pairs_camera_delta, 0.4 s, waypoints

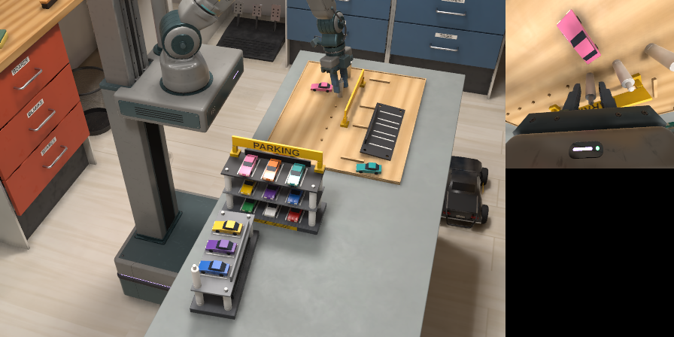R 291 -272 2015, 22 82 52, 68 -51 52, 34. Base. Camera 2041, -4 -74 -67

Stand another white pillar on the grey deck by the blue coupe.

position x=+0 y=+1 z=+0 grip=-34 | base forward=+0 left=+0 turn_left=+0.0
